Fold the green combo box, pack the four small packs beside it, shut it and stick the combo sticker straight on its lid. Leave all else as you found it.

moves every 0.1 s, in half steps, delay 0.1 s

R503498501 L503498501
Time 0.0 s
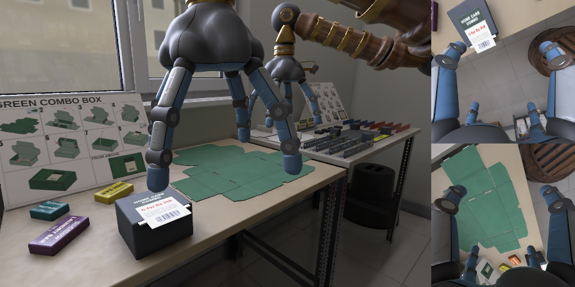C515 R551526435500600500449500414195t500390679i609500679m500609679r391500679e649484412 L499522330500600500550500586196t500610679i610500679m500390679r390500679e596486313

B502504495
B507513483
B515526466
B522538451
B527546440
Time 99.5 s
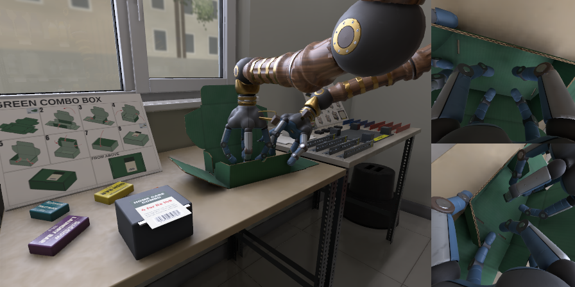C515 R551562453430564468455495589183t500401679i501500673m500604680r460500679e686469439 L525560439500600500497500400059t500540679i540500679m500461679r460500679e557484339

Rt500496500m499511496 L481434480500510500500t500499500i499500500m500501500r502500500
R501500502t500498501m501502500r499500501 L468446470499516498500t500494498i491500497m500509497r509500497
R501500506502496499500t500500502m503495503 L454460459499522498500t500504502i505500503m500494503r495500503
R500500511502492499500 L443472453499524498500t500503501r496500502
R500500515500488500500 L437484451499520498500m500494502
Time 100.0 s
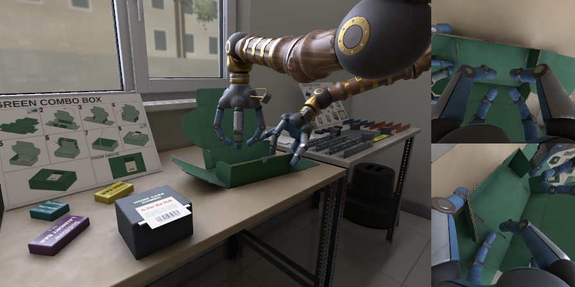C515 R552561454431565467453495588195t500395679i501500673m499614677r461500679e686468439 L517545431500600501483501402050t500535678i534500678m500466678r466500678e556485335

R499500518501486502500 L434490452501514497500
R499500518503486501500t500500499r499500500 L432496453503508497500
R498498516502488499500t500497498 L431498456502504495500
R498498512500490500500t500494496r497501499 L431498456502504495500
R499498507501492502500t500493496 L438498462503504497500
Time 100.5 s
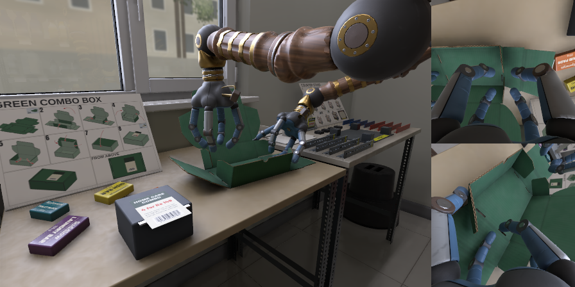C515 R551561459436564459443496582195t500393678i501500673m500611678r461500679e679467444 L498543420505600502473504404056t500537679i537500679m500462679r463500679e553486331

Rt500498499r495502500 L466498476
Rt500504502r493502502
Rt500506503r493502503 L502500499500500500500
L502500499
Rt500504502r501498501
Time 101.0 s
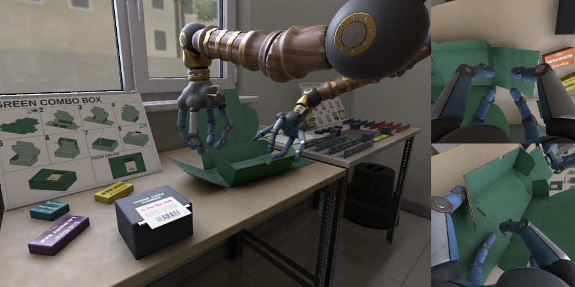C515 R551561460436564457441495581195t500392677i501500673m499611679r459502679e677466446 L492543416506600504471505404056t500538679i537500679m500462679r462500679e551485331

Rt500503502r502496500
Rt500502502r503495500
Rt500500501
Rt500498500r499499500
Rt500496499m501498501r497503500
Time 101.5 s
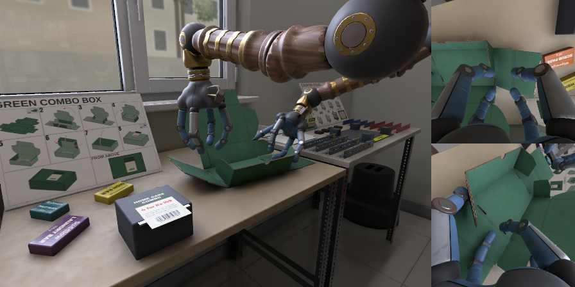C515 R551561460436564457441495581195t500394679i501500673m500611679r463497679e677466446 L492543416506600503471505404056t500538679i537500679m500462679r462500679e551485331

L507500501
L539500525497498503500
L572502552496496506500
L587508560497494508500
L585518555497494508500
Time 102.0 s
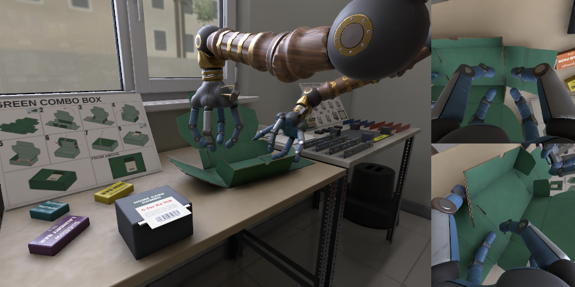C515 R551561460436564457441495581195t500390678i501500673m500610679r462499678e677466446 L502544423503600501473502404056t500538679i537500679m500462679r462500679e552485332

L573538547
L556558539498498501500
L538572527
L523578518
L512576508
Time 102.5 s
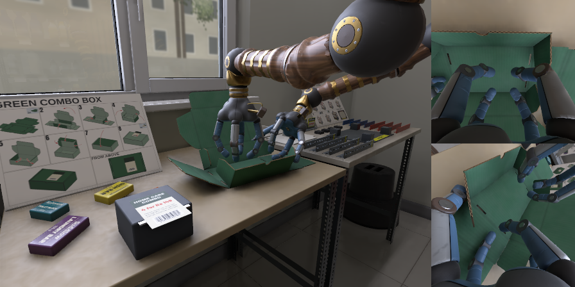C515 R551562460436564457441495581195t500390678i501500673m500609679r462499678e677466446 L518558434500600498476499403056t500538679i537500679m500462679r462500679e555484337

L503566503
L499552498
R499498494 L498540496
R503498481503504501500t500506500 L501528493m500499501
R506498469503508501500
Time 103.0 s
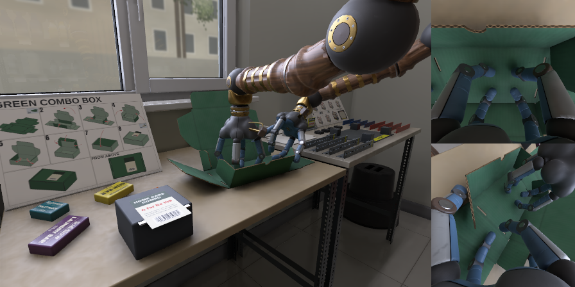C515 R552561459436564458442495581195t500390678i501500673m498608680r460500679e677466445 L519570436500600499476499403055t500538678i538501678m500463678r463501678e555483339

R502498475t500504500
Lt500500501
Li500499501m500498502r499498501
R497500499500500500500 L497500499
Lm500497502r499498502
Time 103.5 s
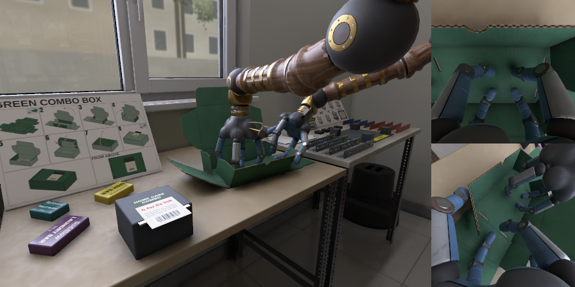C515 R552561456434564461445494583195t500396679i501500673m499612678r460500679e681468442 L519570436500600499476499403055t500538679i538501678m500464678r463501678e554483340

Rt500499500 Li500499501
Rt500497500 Lr499499501
Rt500496500 Lm499496501
R499496494t500500501 L502508495
R495496483502504499500t500503500 L504522489i501499500r499500500
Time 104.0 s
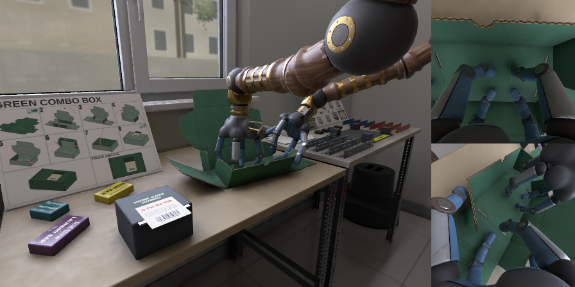C515 R552561456434564461445495584195t500392678i501500673m499610679r460500679e682468442 L519570437500600500476500403056t500538679i537500679m500462679r462500679e555484340

R489498474502508499500 L505532487i501499500
R484502479499506498500 L504532485500500500500
R478506490497500497500t500499500 L505532487
R481512495495496498500t500497500 L503532488499500498500
R486514497497494497500t500496500 Li502500501
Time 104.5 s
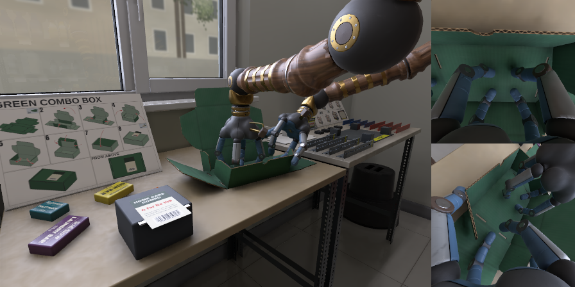C515 R550562453433564463450497586195t500392678i501500673m498613678r460500679e682469440 L519570436499600500475500403056t500537678i537499678m499461678r461499679e555483339

R491510495 Lm501498502
R495508493t500501501r495502502 Lt500501501m502499502r501501501
Rt500505501r491504503 Lt500502501i503500502
R494506492498496501500
Li503500502
